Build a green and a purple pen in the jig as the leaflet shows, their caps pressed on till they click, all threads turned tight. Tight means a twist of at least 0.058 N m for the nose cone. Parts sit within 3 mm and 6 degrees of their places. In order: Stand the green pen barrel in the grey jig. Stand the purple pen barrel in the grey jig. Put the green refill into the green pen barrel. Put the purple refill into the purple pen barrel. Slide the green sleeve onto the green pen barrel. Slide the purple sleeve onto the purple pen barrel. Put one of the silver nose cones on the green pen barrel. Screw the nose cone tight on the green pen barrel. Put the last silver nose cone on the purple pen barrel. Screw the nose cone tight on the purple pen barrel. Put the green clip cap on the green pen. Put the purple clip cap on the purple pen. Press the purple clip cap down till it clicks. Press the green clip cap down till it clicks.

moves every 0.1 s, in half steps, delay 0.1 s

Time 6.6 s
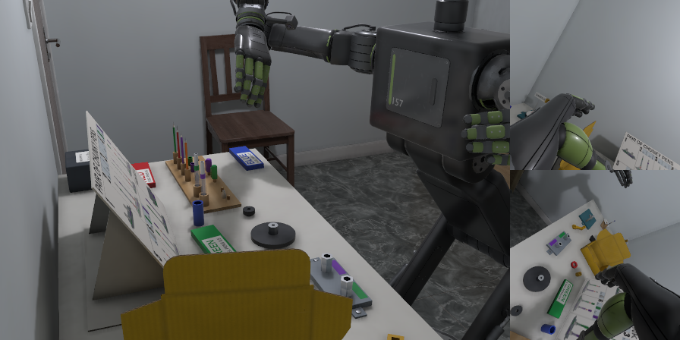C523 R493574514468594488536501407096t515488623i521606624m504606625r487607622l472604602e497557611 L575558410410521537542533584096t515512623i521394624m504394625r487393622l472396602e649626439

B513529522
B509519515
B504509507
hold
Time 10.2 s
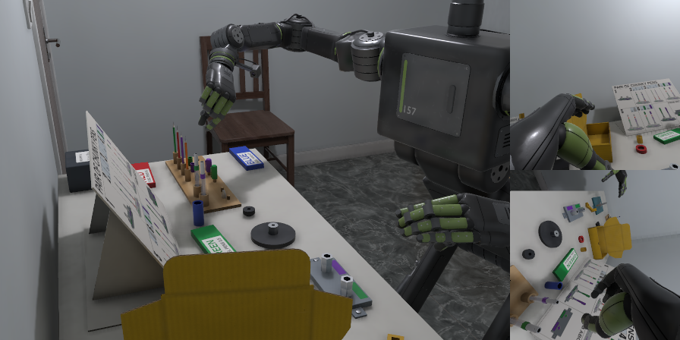C523 R465599545446580473543499410014t515524624i516562624m506544574r490540566l479539559e528560633 L560607428428561532569565532096t515512623i521394624m504394625r487393622l472396602e650639463

R467558549495498510500t500510498i500494498m500500499r500500499l500500499 L463574503e513500519
R481552528496498508500t501517495i502487495m500500497r500500497l500501498 L465566498500500500500e506500515
R493542511t499499501i499504501m500500501r500500501l500500501 L474548493e503498503
R500522500501500502500m500500502 L486524492e503498497
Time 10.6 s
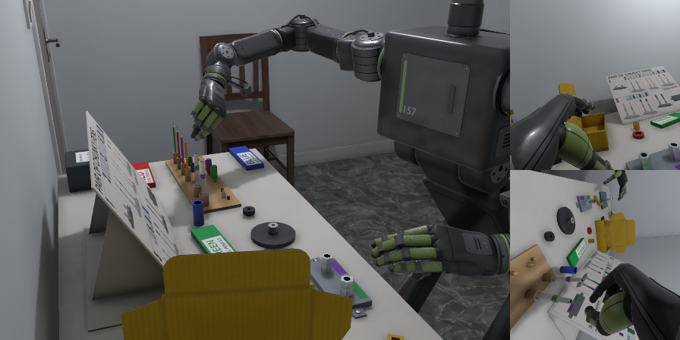C523 R460610552442576471544499410000t516537621i517553622m506543572r490540564l479539558e531560634 L553620428428562532570565530096t515512623i521394624m504394625r487393622l472396602e652639465

Rt499491503l500500502
hold
R501498497i500502500
hold
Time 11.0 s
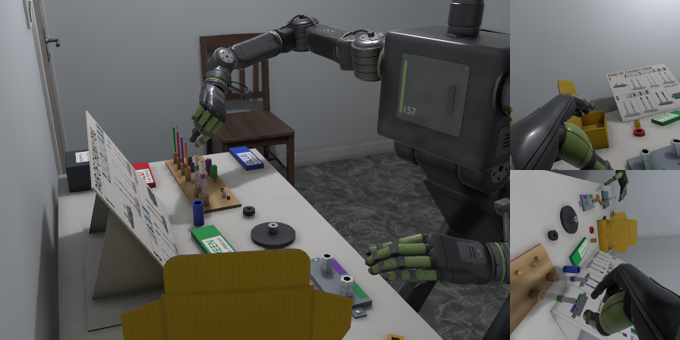C523 R460611552441576471544499410011t515529624i515565625m506544574r490540566l478539560e531560634 L553621428428562532570565530096t515512623i521394624m504394625r487393622l472396602e652639465

hold
R500498496 L500498496
R500498494 L502498495
hold
L501500497
